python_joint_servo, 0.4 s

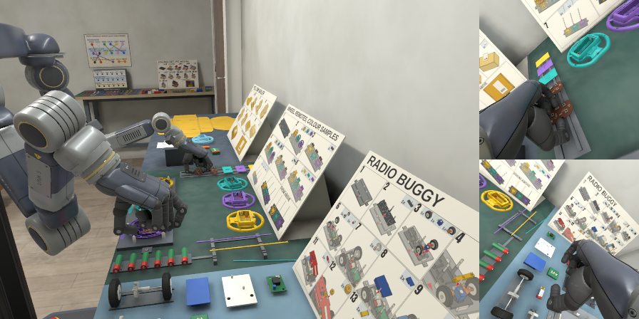R joints 28 35 20 110 17 -115 -36, 422 -411 165, 0 0 -100, 100 0 0, 28, tips 16 17 107, 16 76 108, 6 44 74, -10 40 66, -21 39 60. L joints 33 15 -29 95 10 -70 -3, 527 248 0, 3 0 -100, -100 0 -3, 12, tips 17 -28 106, 17 -65 108, 6 -44 67, -10 -40 59, -21 -40 53. Torso joints 563. Base. Camera 492 -911 473, 15 93 -34, 99 -17 -2
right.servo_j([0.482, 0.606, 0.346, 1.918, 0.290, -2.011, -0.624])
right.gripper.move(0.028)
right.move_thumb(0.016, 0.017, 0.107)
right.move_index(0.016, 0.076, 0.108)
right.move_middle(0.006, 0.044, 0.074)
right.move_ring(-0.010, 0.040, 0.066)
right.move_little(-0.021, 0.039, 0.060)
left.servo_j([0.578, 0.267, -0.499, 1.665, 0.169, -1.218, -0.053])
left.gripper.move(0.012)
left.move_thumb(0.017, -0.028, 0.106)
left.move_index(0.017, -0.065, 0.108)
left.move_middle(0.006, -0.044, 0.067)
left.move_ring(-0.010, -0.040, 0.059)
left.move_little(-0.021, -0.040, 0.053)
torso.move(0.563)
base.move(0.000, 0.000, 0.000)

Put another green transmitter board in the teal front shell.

right.move_thumb(0.016, 0.017, 0.106)
right.move_index(0.016, 0.077, 0.108)
right.move_middle(0.006, 0.044, 0.073)
right.move_ring(-0.010, 0.040, 0.065)
left.servo_j([0.558, 0.297, -0.497, 1.739, 0.164, -1.316, -0.016])
left.gripper.move(0.000)
left.move_thumb(0.018, -0.034, 0.104)
left.move_index(0.019, -0.058, 0.105)
left.move_middle(0.006, -0.045, 0.063)
left.move_ring(-0.010, -0.042, 0.056)
left.move_little(-0.021, -0.041, 0.052)
